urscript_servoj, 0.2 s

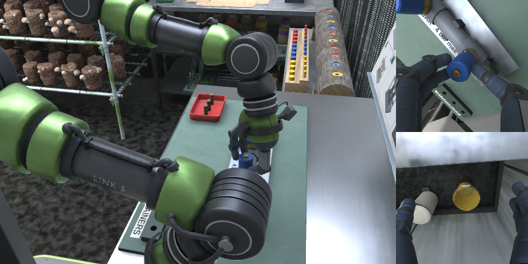R joints 5 45 32 -3 -116 -5, 625 -271 87, 0 0 -100, 100 0 0, 126, tips 0 -75 146, 12 74 147, -12 74 147. L joints -16 43 41 14 -66 142, 680 49 115, -20 24 -95, 60 -74 -31, 27, tips 0 22 146, 12 -22 147, -12 -21 147. Torso joints 829. Base. Camera 728 -549 617, -20 79 -58, 98 21 -4
servoj([0.0812, 0.7781, 0.5535, -0.0580, -2.0262, -0.0878]) # right
rq_move(0) # right
set_thumb([0.000, -0.075, 0.146]) # right
set_index([0.012, 0.074, 0.147]) # right
set_middle([-0.012, 0.074, 0.147]) # right
servoj([-0.2794, 0.7567, 0.7112, 0.2372, -1.1565, 2.4751]) # left
rq_move(201) # left
set_thumb([0.000, 0.022, 0.146]) # left
set_index([0.012, -0.022, 0.147]) # left
set_middle([-0.012, -0.021, 0.147]) # left
set_torso([0.829])
set_base([0.000, 0.000, 0.0000])

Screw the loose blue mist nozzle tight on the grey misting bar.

servoj([-0.2796, 0.7523, 0.7176, 0.2066, -1.1397, 2.5593]) # left
rq_move(207) # left
set_thumb([0.000, 0.020, 0.145]) # left
set_index([0.012, -0.021, 0.147]) # left
set_middle([-0.012, -0.019, 0.147]) # left
set_base([0.000, 0.000, 0.0003])
